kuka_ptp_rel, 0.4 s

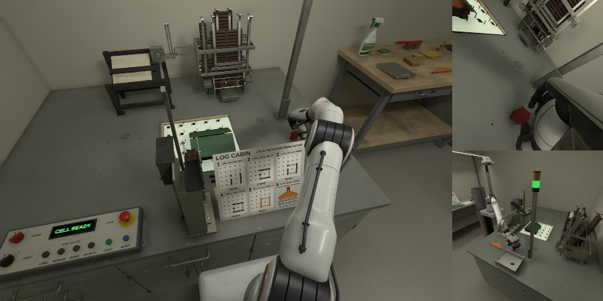R joints 35 67 51 25 36 -81, 793 -424 848, 3 -20 -98, 99 15 0, 22, tips 23 36 154, 24 97 156, 9 61 105, -14 57 94, -31 56 85. Torso joints 575. Base. Head -12 47. Camera 21 138 1642, 67 -14 -73, -21 -98 0

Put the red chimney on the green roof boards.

PTP_REL {A1 -0.13, A2 0.25, A3 0.08, A4 0.31, A5 -0.39, A6 -0.05}
